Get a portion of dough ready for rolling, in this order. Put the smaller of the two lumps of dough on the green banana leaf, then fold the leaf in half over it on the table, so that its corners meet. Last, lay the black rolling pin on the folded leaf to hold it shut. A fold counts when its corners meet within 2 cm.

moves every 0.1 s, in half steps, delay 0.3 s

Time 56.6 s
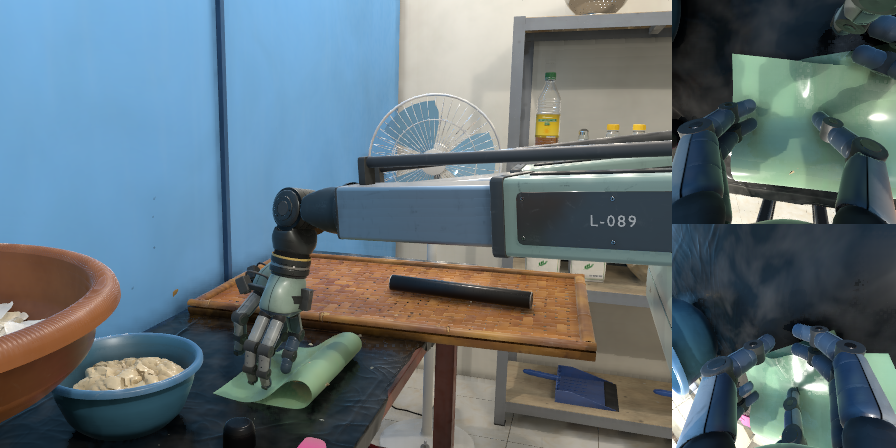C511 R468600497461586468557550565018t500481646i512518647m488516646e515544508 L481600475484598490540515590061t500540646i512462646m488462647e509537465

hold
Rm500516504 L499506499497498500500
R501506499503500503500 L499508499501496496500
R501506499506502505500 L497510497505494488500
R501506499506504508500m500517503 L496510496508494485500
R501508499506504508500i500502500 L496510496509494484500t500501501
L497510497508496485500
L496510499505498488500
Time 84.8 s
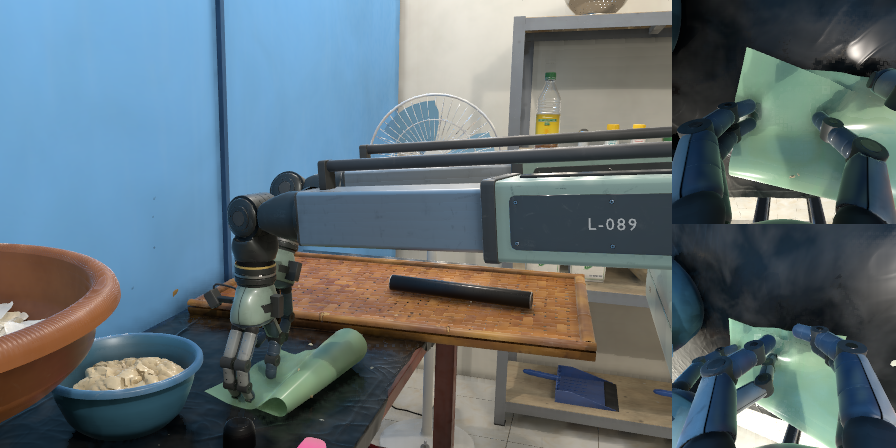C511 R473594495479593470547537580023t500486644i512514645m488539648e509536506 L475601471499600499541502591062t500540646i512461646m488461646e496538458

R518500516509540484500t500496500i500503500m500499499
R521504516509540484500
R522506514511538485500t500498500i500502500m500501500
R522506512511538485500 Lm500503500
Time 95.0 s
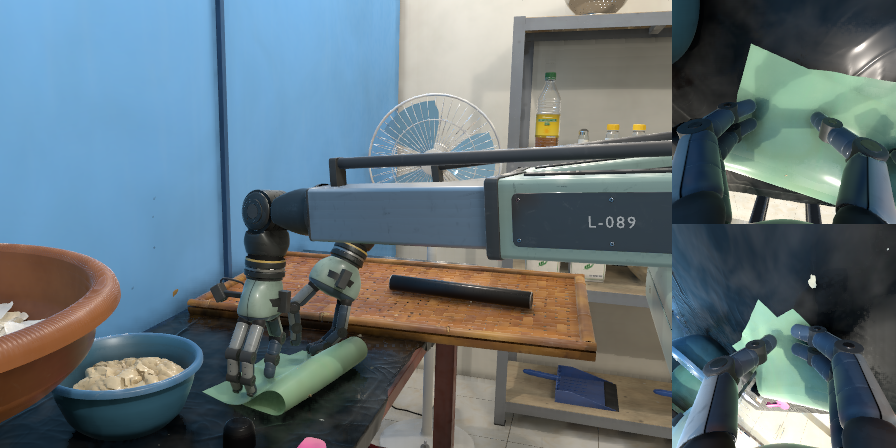C511 R491599502456584467585551516015t500483645i512516647m488516647e540543511 L475600471492599489536513592060t500538645i512461646m488461647e500537463

L492500517496560507500t500486497i500511498m500512498
Ri500502500 L495498517499560507500t500506502i500497501m500497501
L497498516502560507500t500512504i500494502m500494502
L499498516502560507500
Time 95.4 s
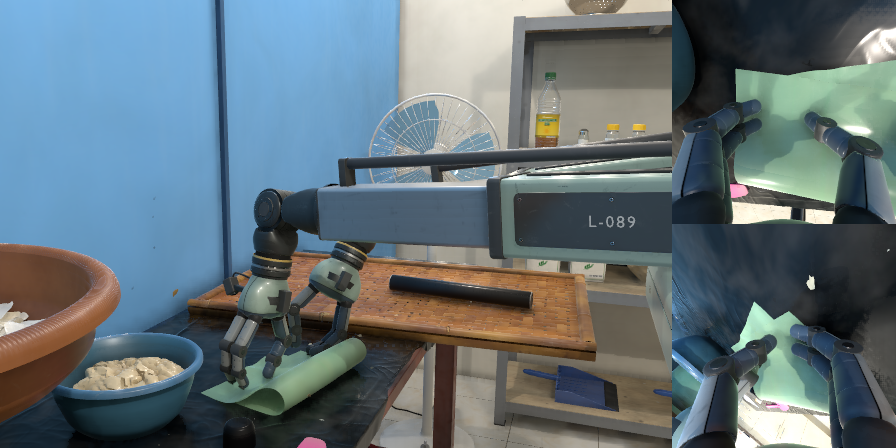C511 R491599502456584467585551516014t500483645i512515646m488516647e540544511 L474600474483598487561520576041t500528644i512470646m488470646e503538466

Ri500502501 L502500515502560507500t500505502i500500501m500500501
Ri500502501 L504502514502560507500m500501500
L505502515503562505500t500501501i500501500
L505502512506562505500t500494499i500506499m500506499
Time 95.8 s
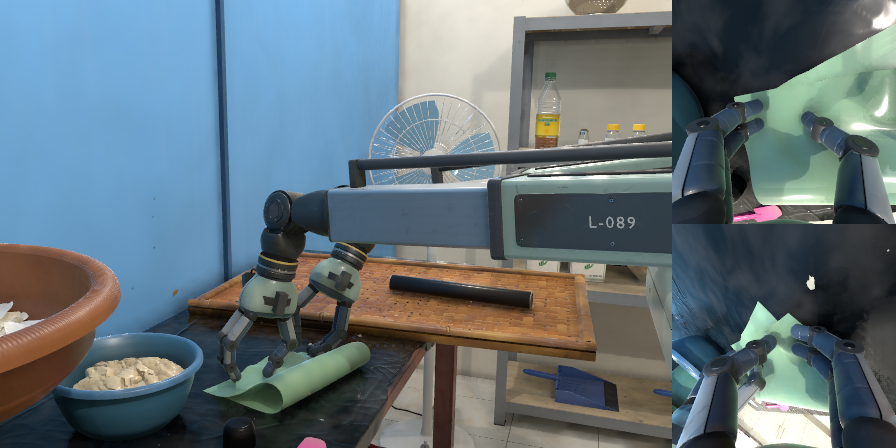C511 R491599502456584467585550516015t500483645i512516646m488516647e540544511 L472600477476597495584524548041t500528645i512470646m488470647e507538464

L506502511507562504500t500488497i500511497m500511497
L506504508508562500500t500481493i500517495m500518495
L506502508510562495500t500482494i500516496m500516496
L505500507509560492500t500489497
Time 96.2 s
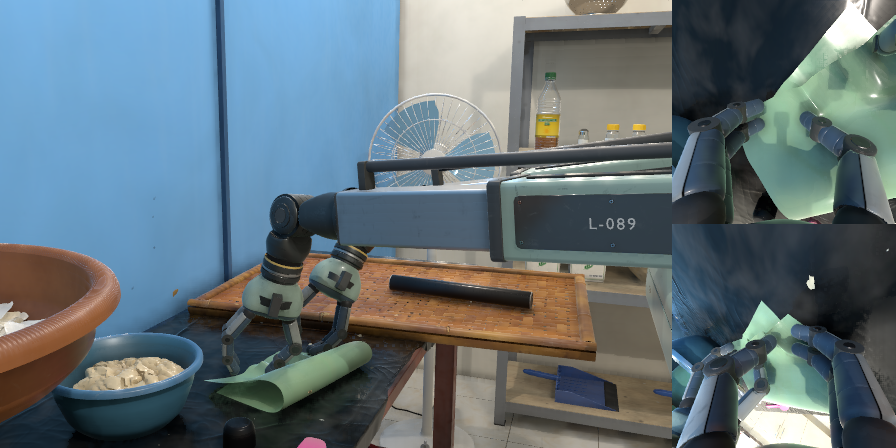C511 R491599502456584467585550516015t500483645i512516646m488516647e540544511 L473600480472596507596526513037t500525644i512471647m488471647e509538460

L506500508508560491500t500513506i500494504m500494504
L505500507505562491500t500516507
L506500505504562490500
L505500507504562490500t500508502
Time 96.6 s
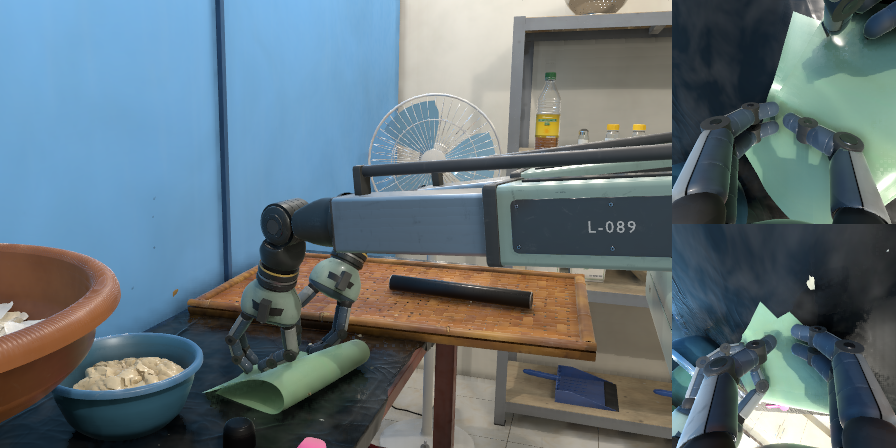C511 R491599502456584467585550516015t500483645i512516646m488516647e540544511 L474601482480595522594525477001t500506638i512488642m488488642e507539454

Ri500502501 L503502505504556490500t500507502m500498500
L503502505502546491500t500507502
L503502503501532493500t500507503
hold
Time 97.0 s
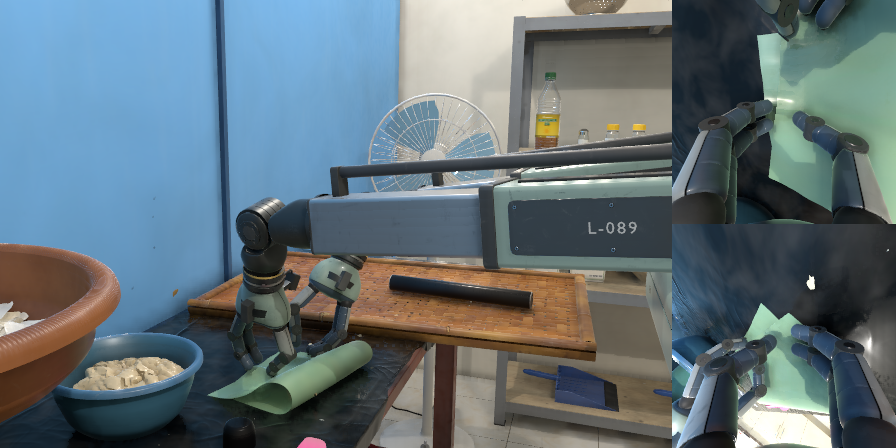C511 R491599502456584467585550516015t500483645i512516646m488516647e540544511 L476601484496595530580521443021t500518644i512480647m488480647e499539452

Ri500503501 Lt500507502
Lt500507502
hold
Lt500507502
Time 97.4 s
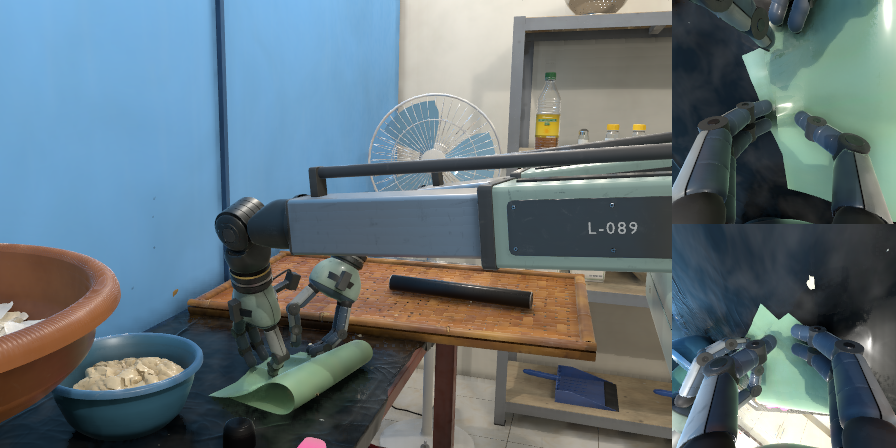C511 R491599502456584467585550516015t500483645i512516647m488516647e540544511 L476600484507595531566519427024t500520645i512479647m488479646e493539453

R500496500 L501504501496504502500
R500490500 L503500505486510506500t500508502
R496484499500498500500 L503500508478516510500
R490480499i500499500 L505500510475520510500
R486484498500496500500 L505502507478522510500
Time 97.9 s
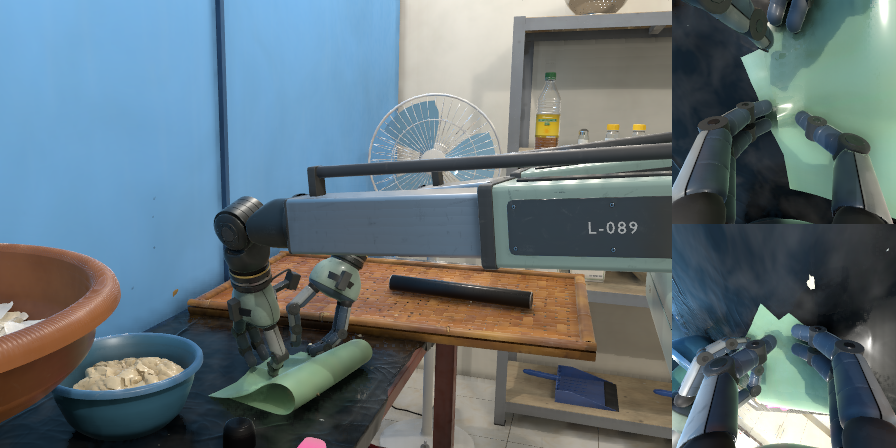C511 R491599502456584467585550516016t500483645i512517647m488516647e540544511 L476600485507595529564518425025t500521645i512479647m488479646e493539453

R486490498i500498499 L500502503485518508500t500503501
R489494498 L499504501490512505500t500501501
L497508500
R499498499 L497510500t500499500
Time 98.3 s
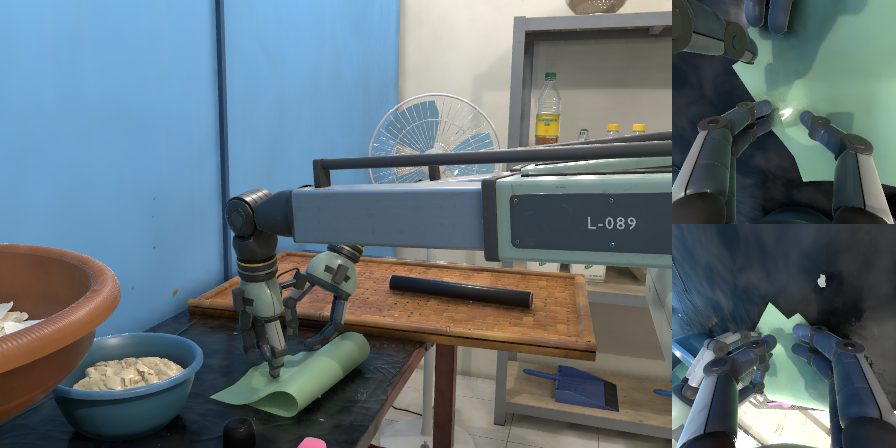C511 R490596502457584466585550518016t500483645i512517647m488516647e538541511 L477600486504599515553511416030t500527647i512479647m488479646e494537462

Lt500498500
Lt500498499
Lt500498499
Lt500498500
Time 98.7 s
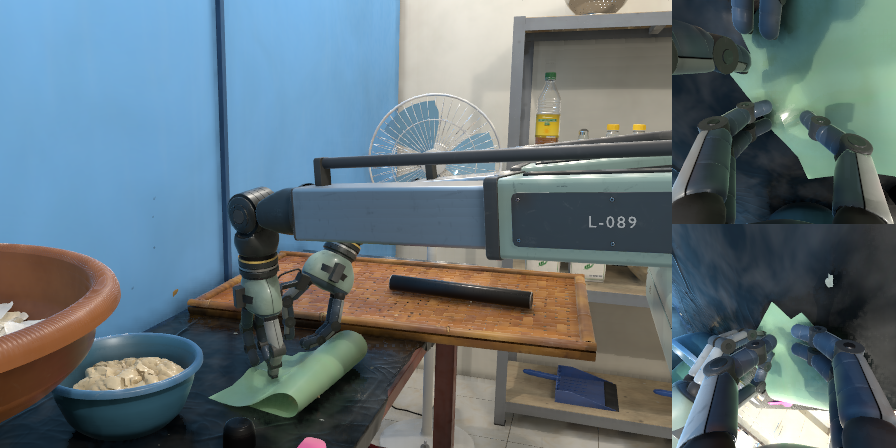C511 R489596502457584466584550518015t500483645i512516646m488516647e537541511 L477601486504599512549508413030t500526647i512479647m488479646e494537464

L500506500t500498500
hold
R501500499 L500498500506498505500
R501504499 L500492500510498509500
R501508499 L501488499508498512500
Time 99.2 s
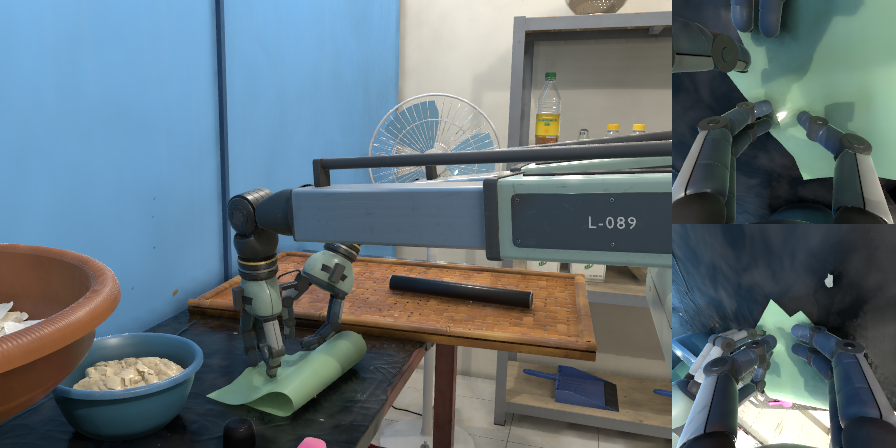C511 R489596502457584466585550518015t500483645i512516646m488516647e537541511 L476601486504599511549508413026t500522645i512479647m488479646e494538464

R501510499 L501488499505498512500
R501514499 L503492500501498511500
R500516500 Lt500503500i500497500m500498500
R500514500 L499498499497500506500
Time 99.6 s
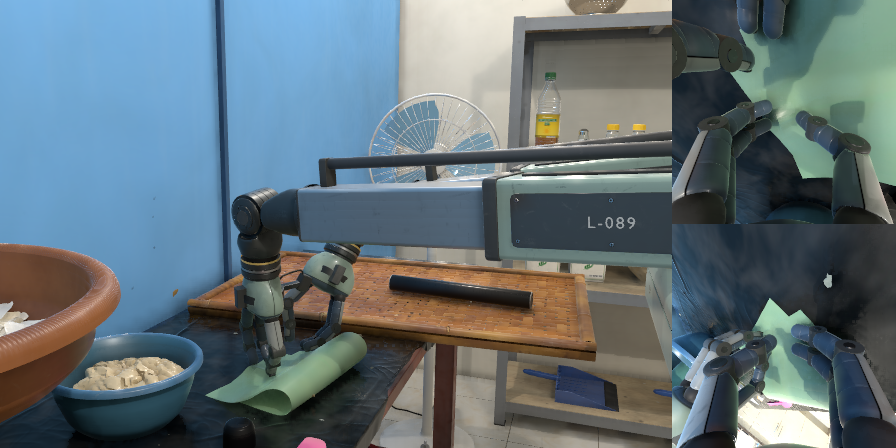C511 R489597502457584466585550518015t500483645i512516646m488516647e537542511 L476600486499599515549514414025t500522645i512479647m488479646e497537462

R500510500 L494498497496500504500t500505500i500495500m500496500
L490498491496500504500i500497500
Ri500503502 L486500485495498503500t500504500i500496500m500495500
Ri500505502 L482500481494500500500t500503500i500497500
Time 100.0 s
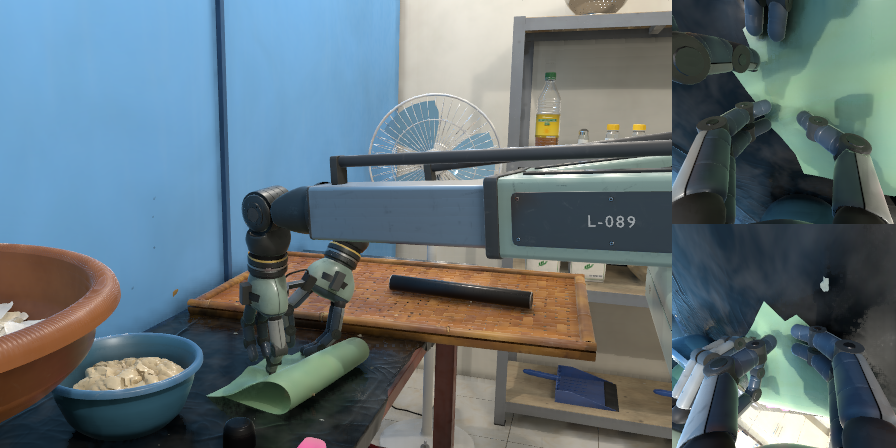C511 R489599502457584466584550518014t500483645i512515646m488516647e537544511 L476599486494599515549516414028t500523645i512477647m488478646e500536462

Ri500506503 L482502481493502499500t500504500i500496500m500495500
R499502499 L484504485494502497500t500504500i500496500
Ri500507503 L488506492494502497500
Ri500508503 L493508496494502497500
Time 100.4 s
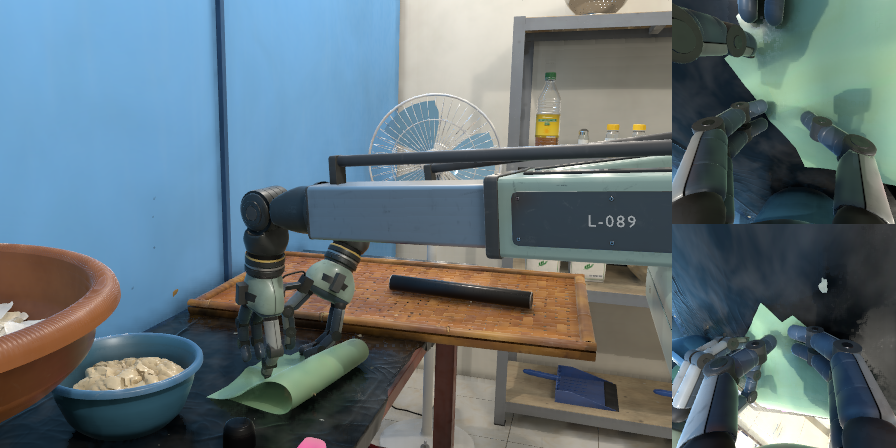C511 R489600502457584466584550518013t500483645i512512645m488516647e537544511 L474599484492599512549514414037t500528645i512473647m488473647e499536462

Ri500509503 L497508497
L499506499
Ri500510503 L500504500499500499500
Ri500511503
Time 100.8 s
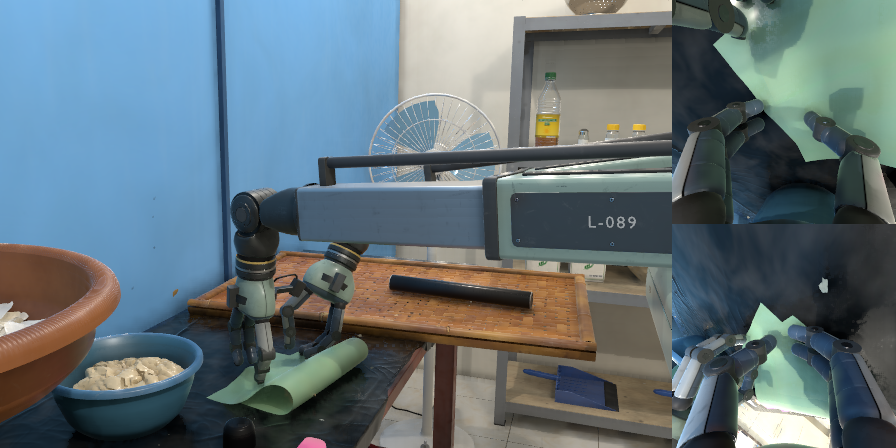C511 R489600502457584466584550518013t500483645i512512645m488516647e537544511 L472600482494599508548510413044t500531645i512470647m488470647e496537462

Lt500502501
Ri500512503
Ri500512504 Lt500502501
R500504500496500499500i500513504 L500500500501500501500
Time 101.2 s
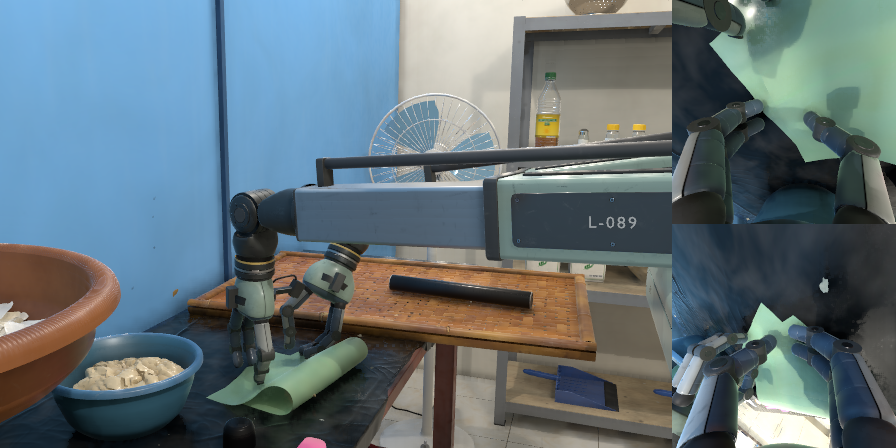C511 R489600502457584466584550518014t500483645i512513646m488516647e537544511 L472601482495600507548509413043t500530645i512469647m488470647e495537463

R501504501493498496500 L499494499500502503500
R500504503490496496500i500513504 L498494496500504503500t500503501
R499504501491496498500i500514504 L497494492
R499504501493496499500 L494496486500506500500t500501500
R499506501i500515504 L491496484t500499499
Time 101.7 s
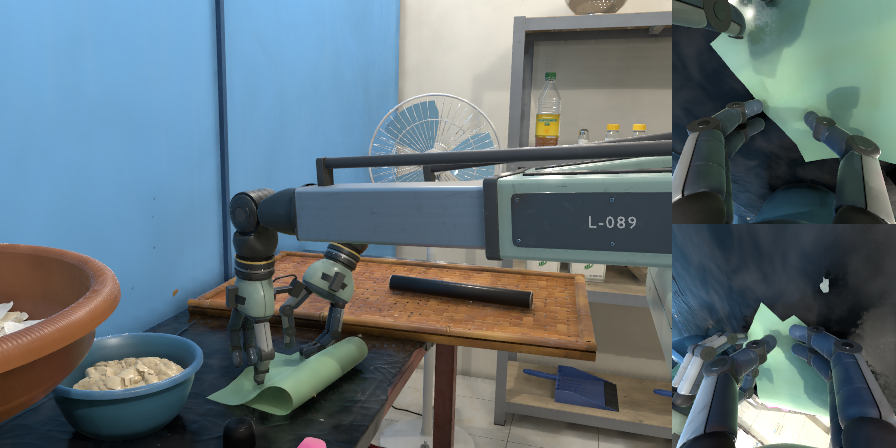C511 R489600502458584465585550517014t500483645i512513646m488516647e537544512 L472600482494600507548509413044t500531646i512469647m488470647e495537463

R499506501 L491500484500504500500
Ri500515504 L492504488499502499500
L495510493
Ri500515504 L497510497
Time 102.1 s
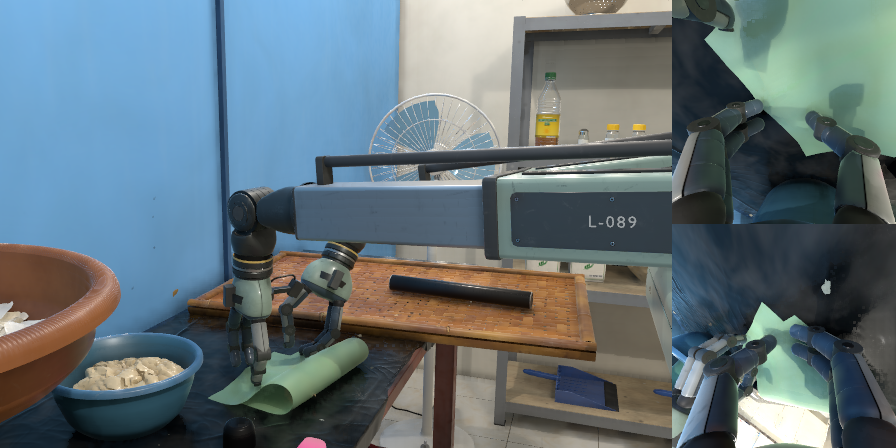C511 R488599502459582460585550517014t500483645i512514646m488516647e535545515 L471600480494600507545509411046t500533646i512469647m488470647e495537461

Ri500516504 L499508499499500499500
hold
Lt500501501
Ri500516504
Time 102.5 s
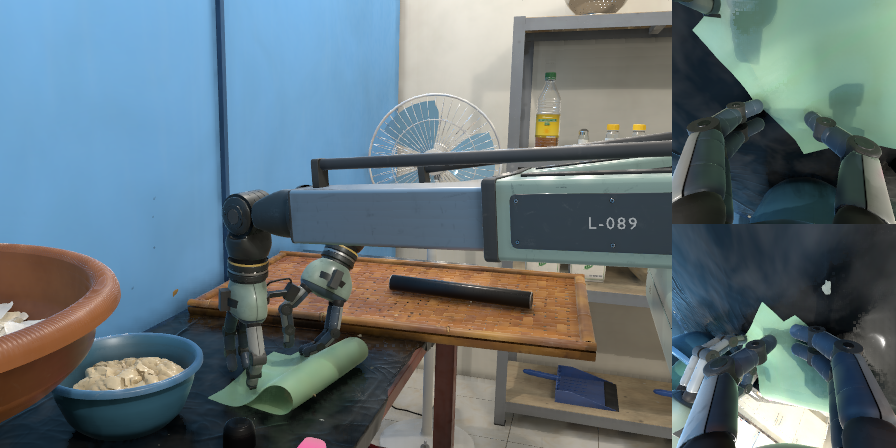C511 R488599502459582460585550517014t500483645i512515646m488516647e535545515 L470601478494600506544508411044t500531645i512469647m488470647e494537460

hold
Ri500517504 Lt500502501
L499506501496502502500
L499508504490502502500
L499512504489502501500t500503501
Ri500518504 L500512503490502499500
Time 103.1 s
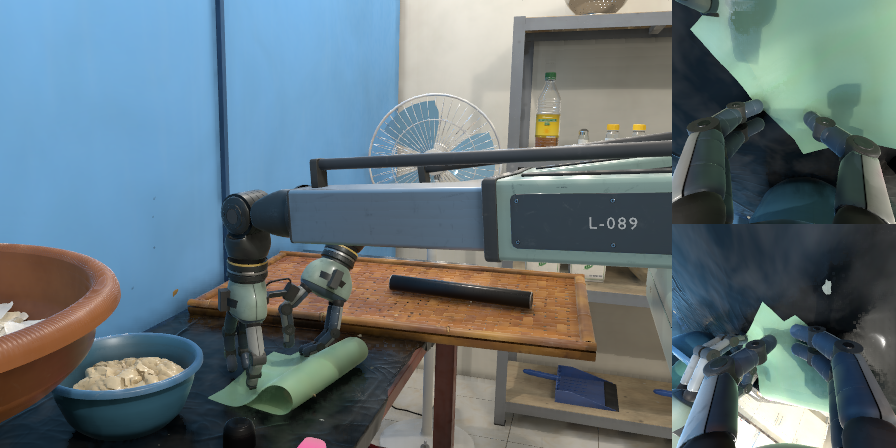C511 R488599502459582460585550517015t500483645i512515646m488516647e535545515 L470601478495600505544507411043t500530645i512469647m488470647e493537461

R499508501 L499512501
R495508503 L500512500497502500500
R493508505
R489508506
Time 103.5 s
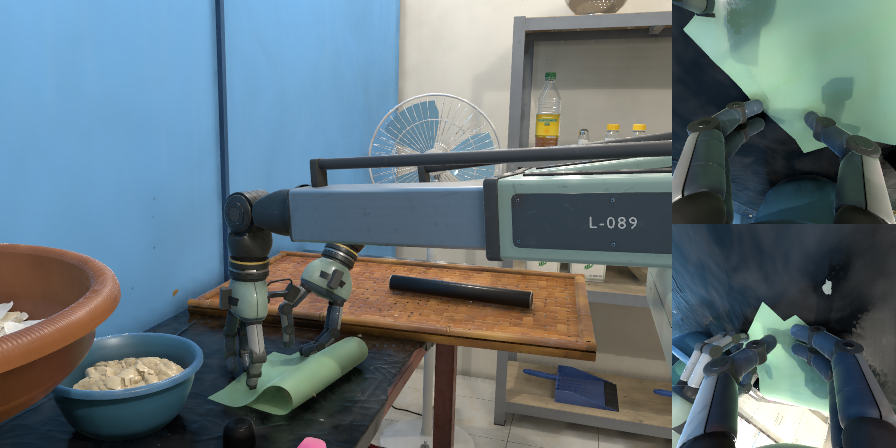C511 R488599502459582460585550517015t500483645i512515646m488516647e535545515 L470601478495600499543501410044t500531645i512469647m488470647e493538464

R489508506
R486508506
R486510506
R486510506
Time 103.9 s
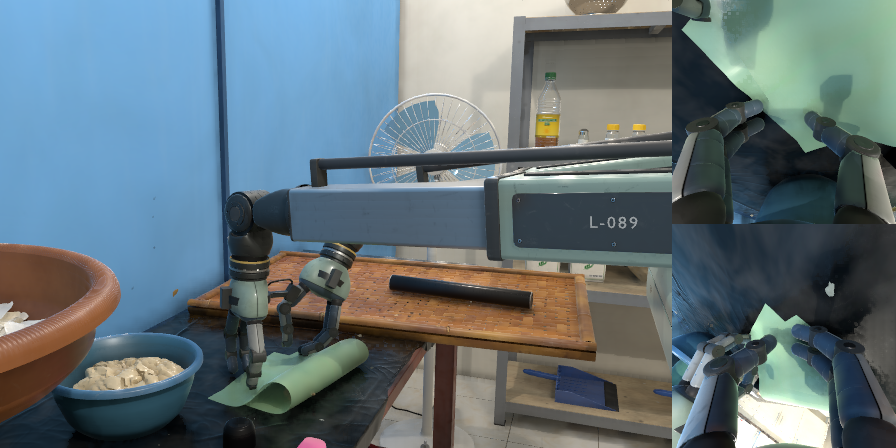C511 R487599502459582460585550517015t500483645i512516647m488516647e534545515 L470601478495600498543501410044t500531646i512470646m488470647e493538465

R486510506
R488510505
R490510505i500515504
hold
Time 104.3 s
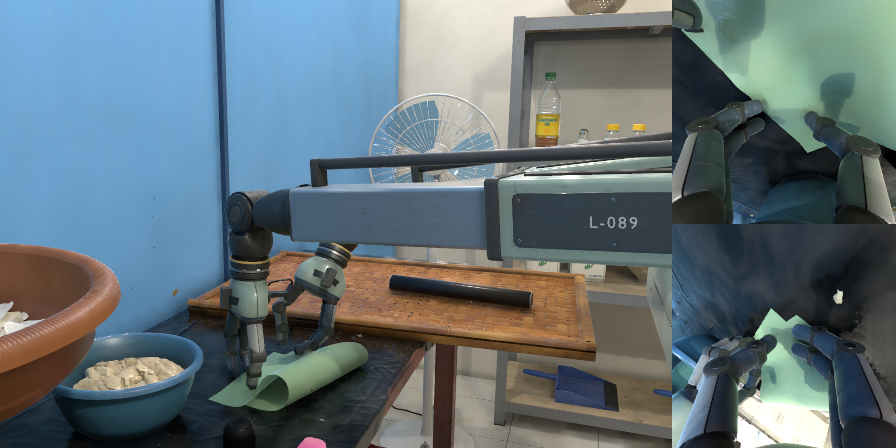C511 R485599503460582460585550517016t500483645i512517647m488516647e532545516 L470601478495600498543501410044t500531646i512470646m488470647e493538465

Lt500503501
Li500500501
Ri500514504
hold
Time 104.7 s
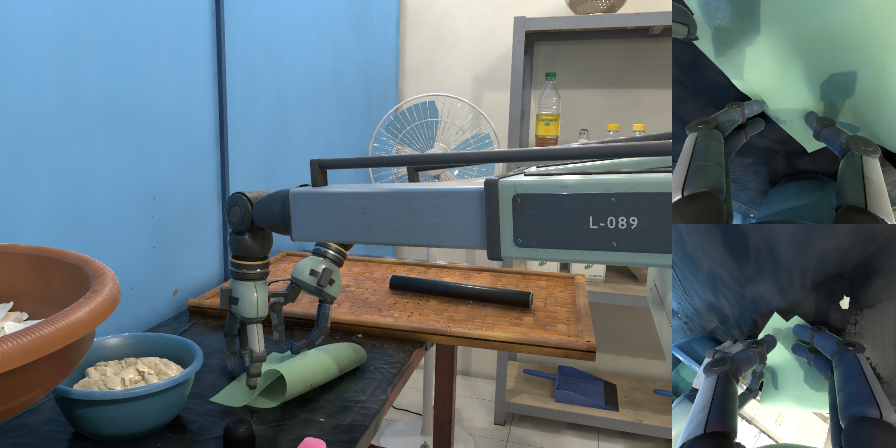C511 R484599504460582460585550517016t500483645i512517647m488516647e530545517 L470601478495600498543501410044t500531646i512470646m488470647e493538465

R495510503
R492510503
R488510505 Lt500503500
R488510505i500513504
R486510506
R486510504 Li500499501
R486510504
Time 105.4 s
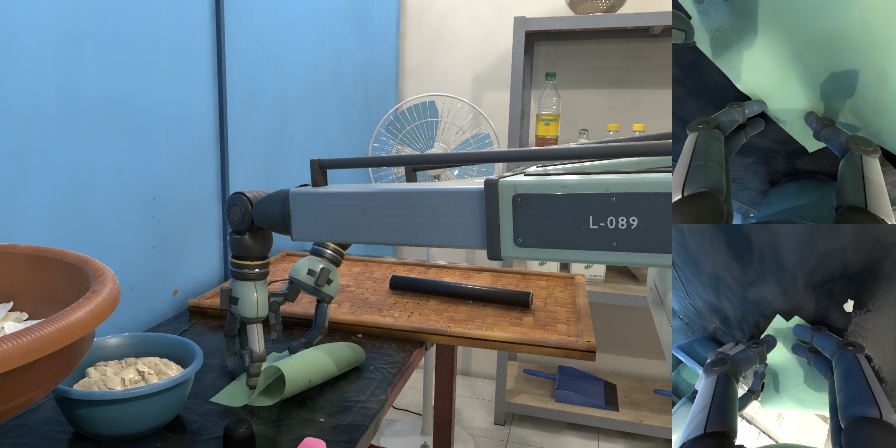C511 R483599504460582460585550517016t500483645i512517647m488516647e530545517 L470601478495600498543501410044t500531646i512470646m488470647e493538465

R486510504i500513503
Ri500512503 Lt500503501
hold
hold
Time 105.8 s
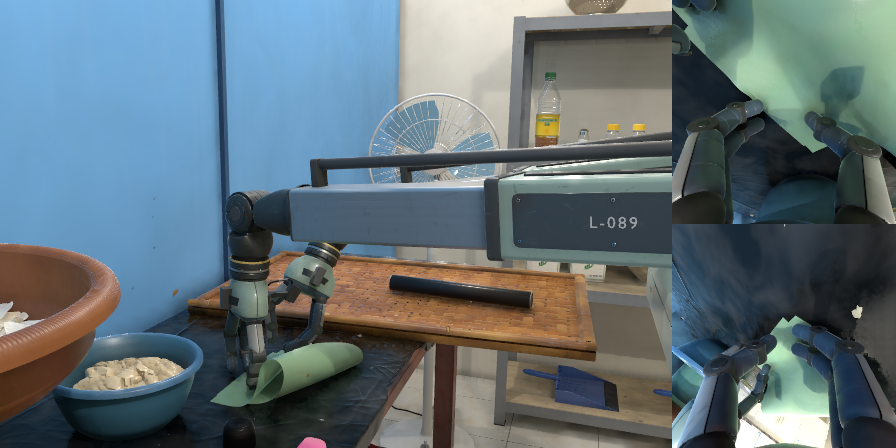C511 R481599505460582460585550517016t500483645i512517647m488516647e528545518 L470601478494600499543501410044t500532645i512470646m488470647e493538465

R497510503
R499512504 L500510500497500497500
R497512506
R499512507i500512503
R500512508i500512503
R500512508 Li500498502
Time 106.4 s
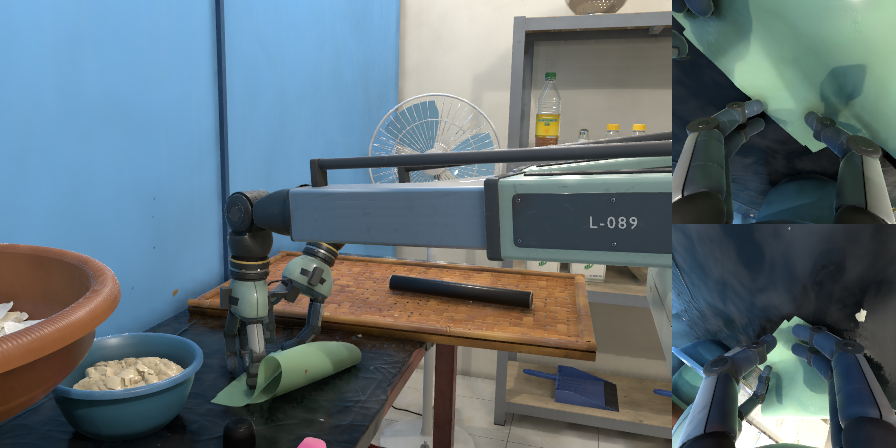C511 R480599505460582460585550517015t500483645i512517647m488516647e527545518 L470601478495600498543501410044t500532645i512470646m488470647e493538465

hold
Ri500514504
Li500498501
R499510504i500515504
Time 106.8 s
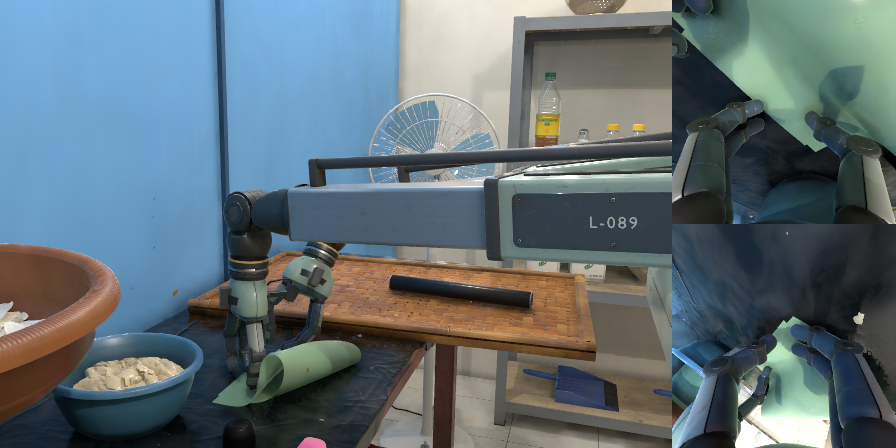C511 R480599505459582460585550517014t500483645i512515646m488516647e527545519 L470601479495600498543500410045t500532646i512470646m488470647e493538465

hold
Lt500502500
R500510503500506500500i500516504 L499512499i500497501
R501510501500512500500 Lt500501500
R503510500500516500500i500517504
R504510498500520500500
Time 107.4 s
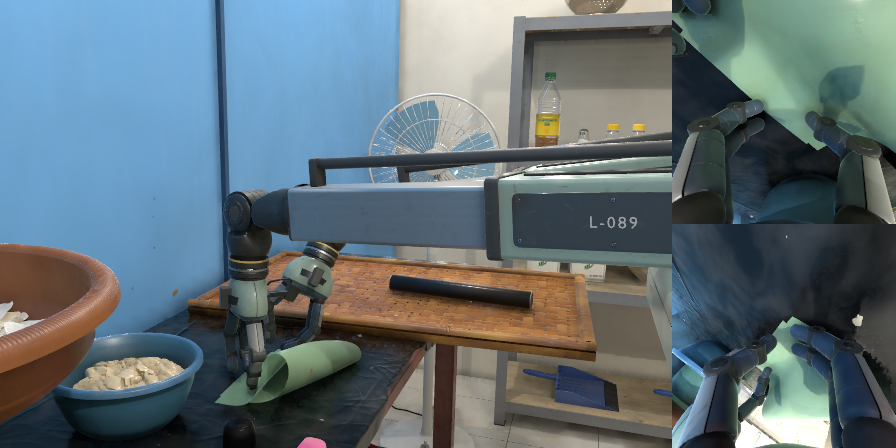C511 R480599506459582460585550517014t500483645i512514646m488516647e527545519 L470601479495600498543500410045t500532646i512470647m488470647e493538465

R504510498500520500500
R504510498500518500500i500518504
hold
R503510500i500519505
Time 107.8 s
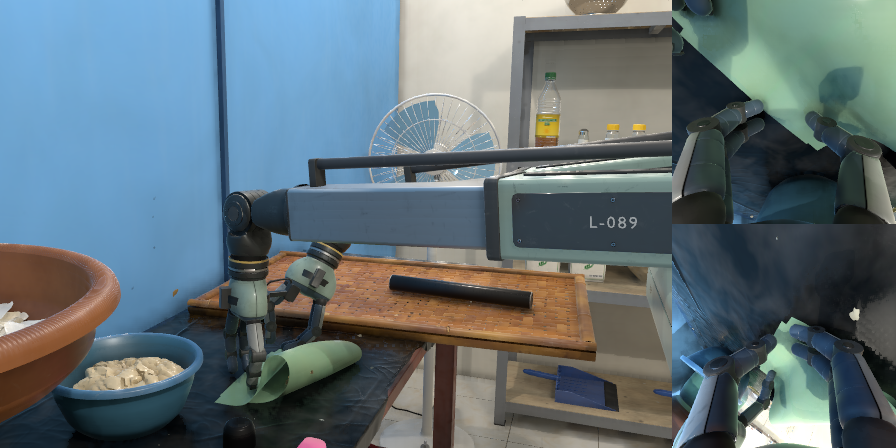C511 R480599506455582465586551508014t500483645i512514646m488516647e529545517 L470601479495600498543500410045t500532646i512470647m488470647e493538465

R501508501499502499500
Lt500500501
R500510500i500520504
hold
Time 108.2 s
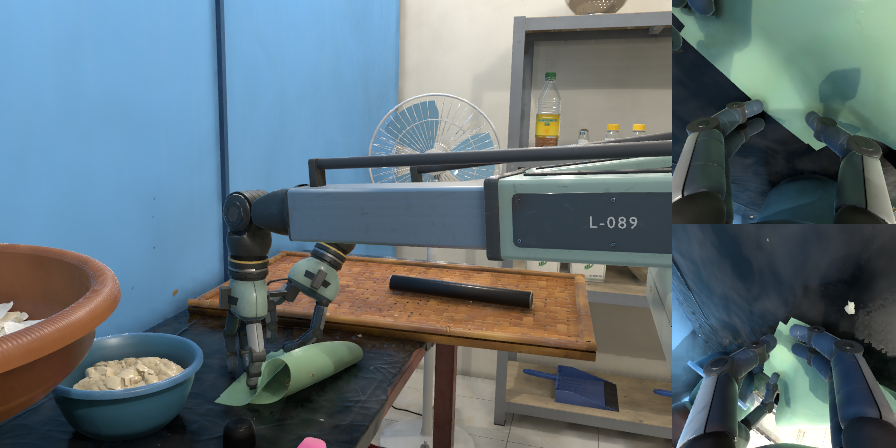C511 R481599506453582468586551503014t500483645i512514646m488516647e532545514 L470601479495600498543500410045t500532646i512470647m488470647e493538465

R504510498i500520504
R508510497 Lt500500499
R514510496
R517510496
R518510495
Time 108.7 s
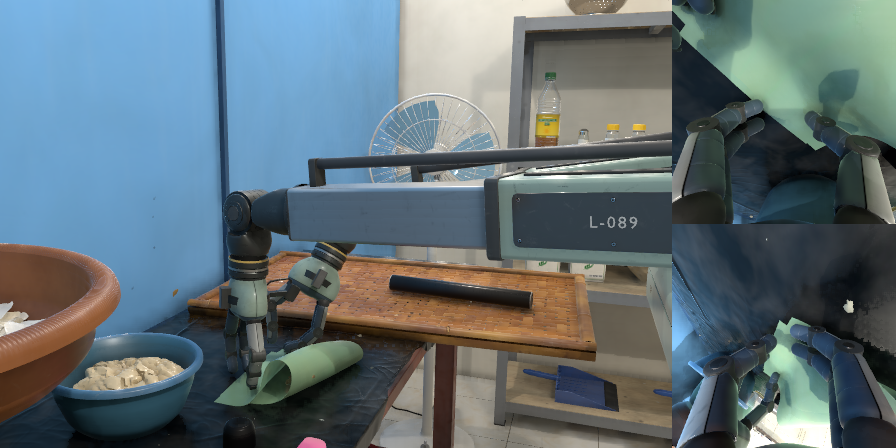C511 R481599505453582468586551503015t500483645i512515646m488516647e532545514 L470601478496600498543500410045t500532646i512469647m488470647e492538465

R518510495i500521505
R517510493
R514510494 Lt500500501
R510512495
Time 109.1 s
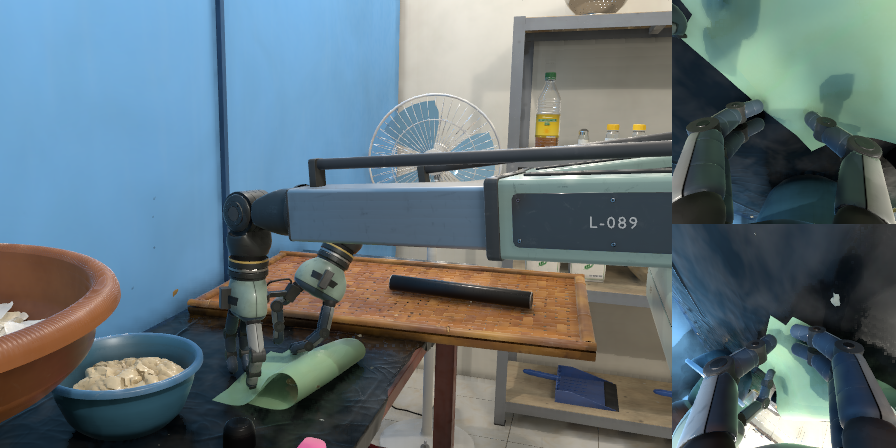C511 R484599505453582468586551503015t500483645i512515646m488516647e535545513 L470601479495600498542500409044t500532645i512470646m488470647e493538465

Li500497501
hold
Ri500522504 Lt500501500
R500510500
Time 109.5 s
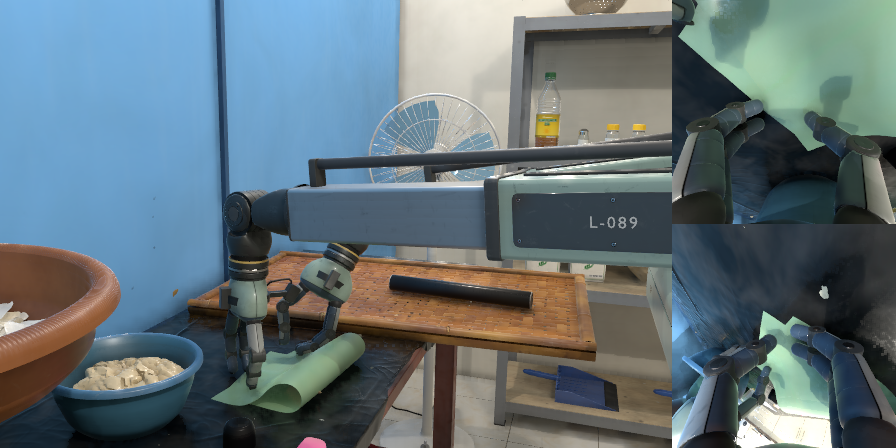C511 R486599504452582468586551503015t500483645i512515646m488516647e537545512 L470601478495600498543500409044t500531645i512469646m488470647e493538465

L500510500497500500500
Ri500523505 L500508500496500499500
R499510501500500497500 L499506501491500498500i500497502
L499504501490502496500
R499510504i500523504 L499504501491502498500
R500510506i500523504 L499506501494504497500
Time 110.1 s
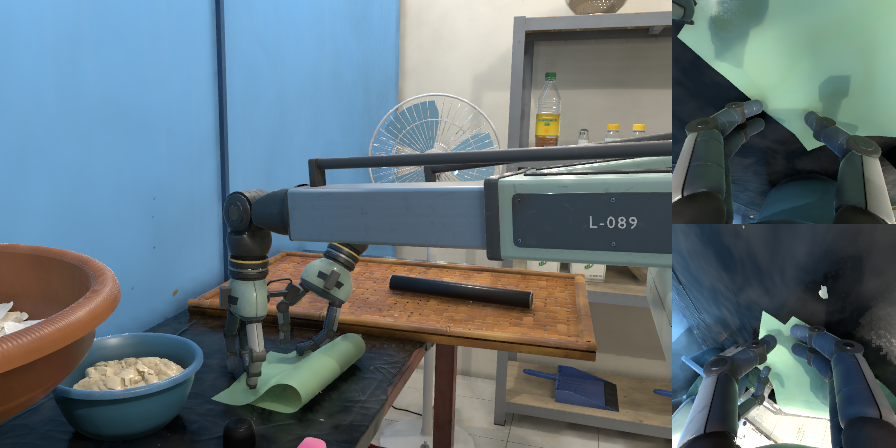C511 R486599504453582468586551503015t500483645i512515646m488516647e537545512 L470601478496600497542499409044t500531645i512469646m488470647e493538466

L497506500496504499500
R500512506 L497506500496506499500
L497508500497506500500
L499510499501504501500i500498501
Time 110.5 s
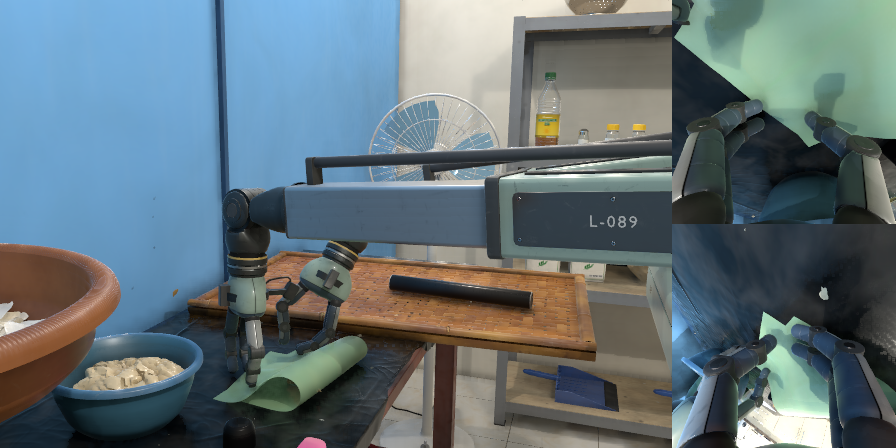C511 R486599504453583468587550503015t500483645i512516647m488516647e537544513 L470601479497600494541495409045t500532645i512469647m488470647e491538468

L499512499504500501500
L500514497507500501500
L500514497509500502500
L500514497507500501500i500498501
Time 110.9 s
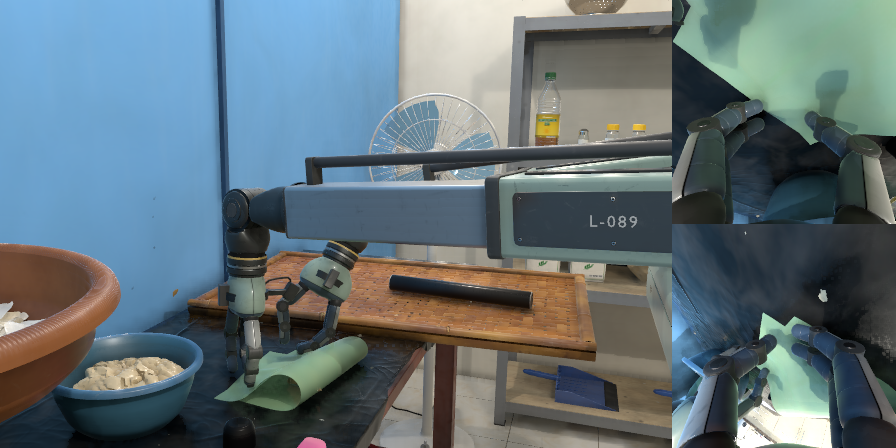C511 R486599505453583468587550503015t500483645i512516647m488516647e537544513 L469601478496600494538496408045t500532645i512469647m488470647e491538468

hold
hold
hold
R496512504
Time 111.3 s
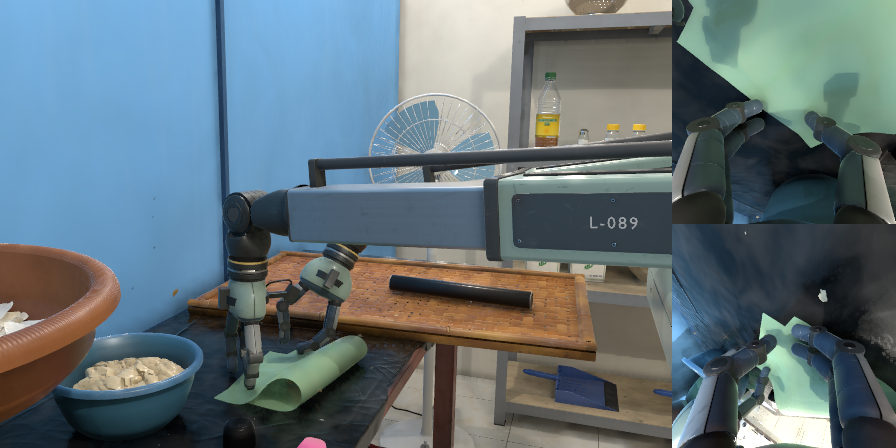C511 R486599505453583468587550503015t500483645i512516647m488516647e537544513 L469601478495600500538502408045t500532645i512469647m488470647e493538464

R490512505
R486510506
R483512507i500520504 Li500499500
R481512507
R479512508i500518504
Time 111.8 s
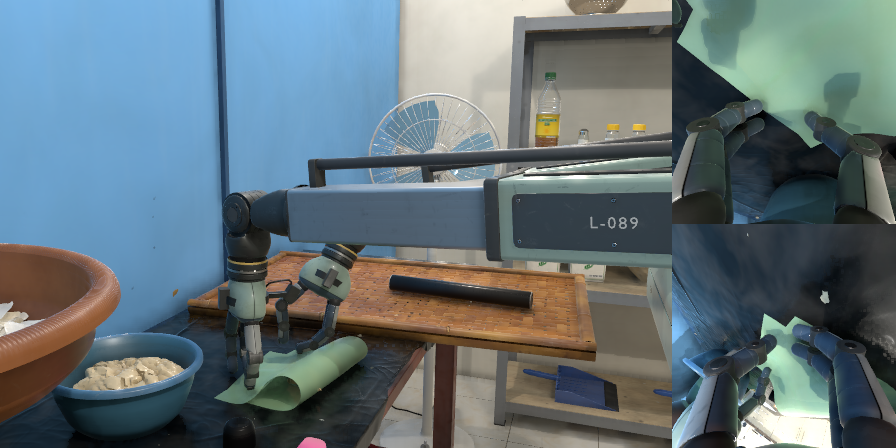C511 R486599505453583468587550503016t500483645i512518647m488516647e536544513 L469601478495600500538502408045t500532645i512469647m488470647e492538464

R479512505
R482514505i500517504 Li500500501
R483514504i500516504
Ri500515504 Lt500501501
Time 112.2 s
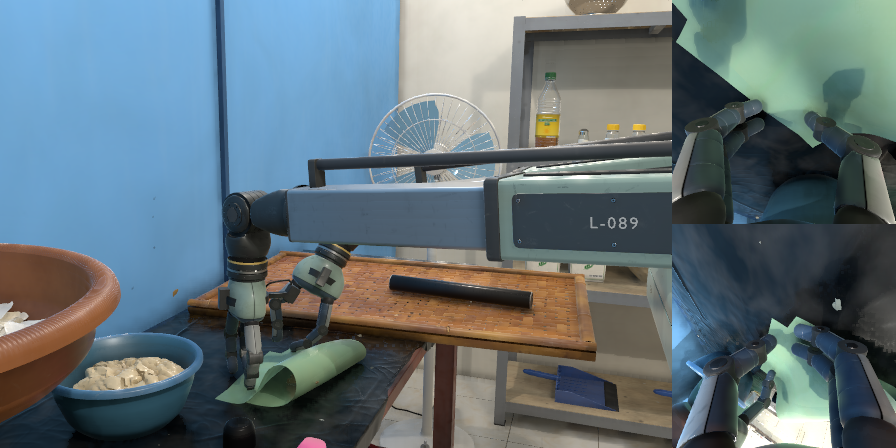C511 R483599506454583468587550503017t500483645i512519647m488516647e533544514 L469601478495600500538501408045t500531645i512468646m488470647e492538464

hold
R494512500i500514505 Li500500501
hold
Ri500514504
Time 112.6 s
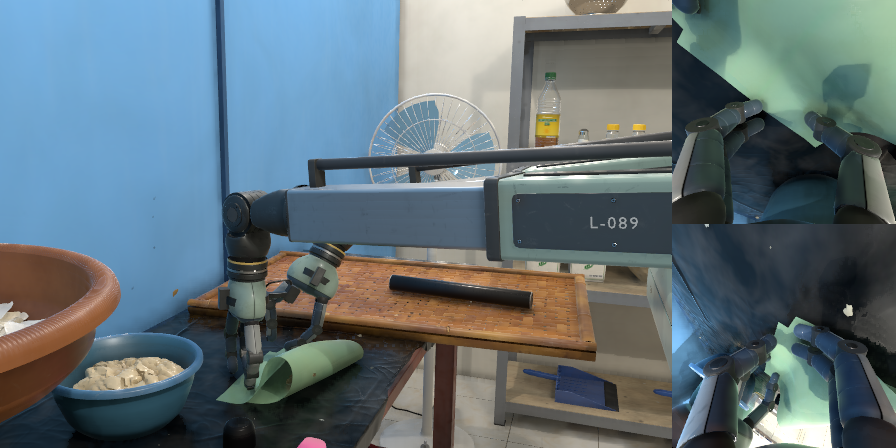C511 R481599507454583468587550503016t500483645i512519647m488516647e531544515 L469601478495600500538502408045t500531645i512469647m488470647e492538464

Ri500514504 Li500501501
Ri500513503 Lt500503501i500498501m500498500
R497514497
R498512496 L500512497499502499500t500504500m500498500
R496512496i500513503 Li500497500
R493512496i500513503 Lt500505500
R491512498i500512503
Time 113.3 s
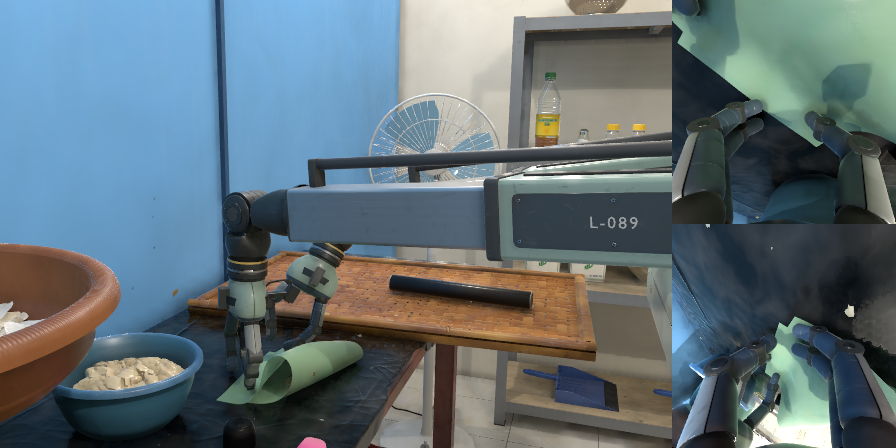C511 R480599507454583468587550503016t500483645i512517647m488516647e531544515 L469601478495600500538501408046t500532646i512469647m488469647e492538464

R489512501
R489510501 Lt500505501i500497501
R489510501
Rm500501500
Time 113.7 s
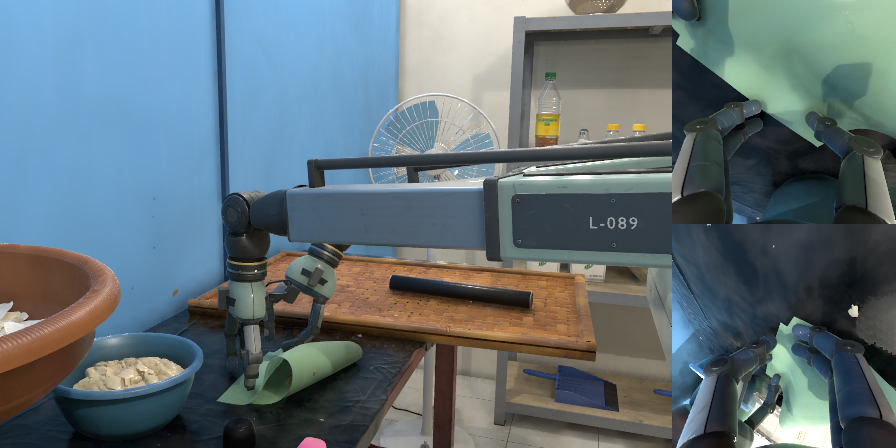C511 R480599506454583468587550503015t500483645i512517647m488516647e530544515 L469601478496600499537501407047t500532645i512468646m488468647e492538464

Ri500512503
Lt500506501
hold
hold
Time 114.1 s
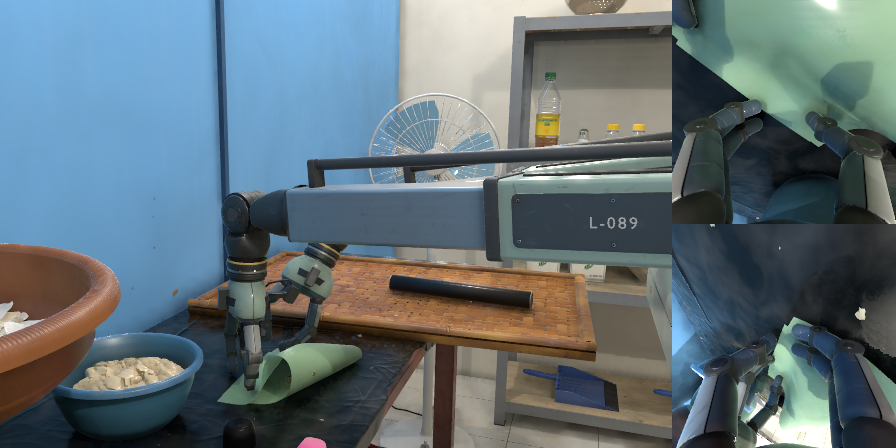C511 R478599507454583468587550503016t500483645i512517647m488516646e529544515 L469601478496600499538501407047t500533645i512468646m488468647e492538464

R494510497i500511503 L498512496
R493510496 L497512495t500506501i500496502
R488510492 L492512491
R487510488 L489512488
R484510485 L485512487t500506501
R484510485 L485512487t500505501
R482510487i500510502 L485512487
R482510487 L485514487
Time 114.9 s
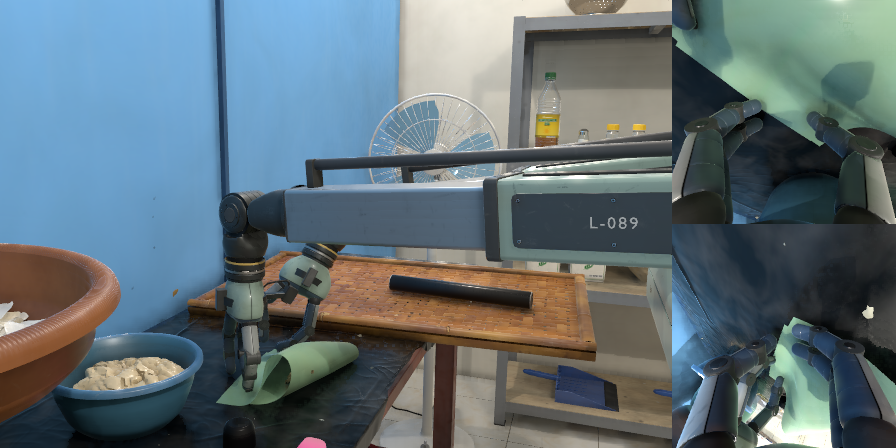C511 R477599506454583468587550503016t500483645i512517647m488516646e527544515 L469601477496600500538501407049t500534645i512468647m488468647e491538463

R484510488i500510503 L487514488i500495501
R487510491i500510503 L490512491t500504501
L493512493
hold
